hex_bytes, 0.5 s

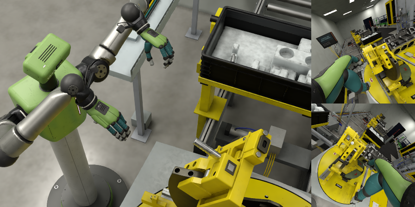R -172 1212 780, 0 100 0, 92 0 -39, 96, tips 15 -12 123, 21 106 124, 4 106 125, -13 107 122, -28 104 102. L -12 1243 1088, 11 91 -39, -86 29 42, 47, tips 15 -17 124, 21 -78 125, 4 -80 125, -12 -78 122, -27 -80 109. Camera 2678, -2 81 58, 100 2 0

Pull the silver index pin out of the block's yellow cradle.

800800800800800800000800800800800800800800800800800800800800800800853647BCFAE6B14981AC880B7AC7FD8008287FB80080D7FD80081E80080283D7FD
